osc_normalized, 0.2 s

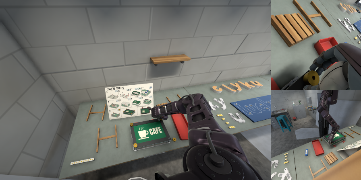R 405 -430 896, 1 1 -100, 5 -100 -1, 26, tips 12 20 105, 19 58 105, 4 59 106, -8 34 51, -18 33 46. Base. Head -28 42. Camera 124 -43 1607, 66 -34 -67, -47 -89 0

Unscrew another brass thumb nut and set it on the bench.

[0.000, 0.000, -0.002, 0.003, 0.010, -0.676, 0.39, 0.006, 0.013, 0.000, 0.000, -0.012, 0.000, 0.001, -0.015, -0.006, 0.000, -0.004, 0.022, -0.001, -0.002, 0.019, 0.000, 0.000, 0.000, 0.000, 0.000]
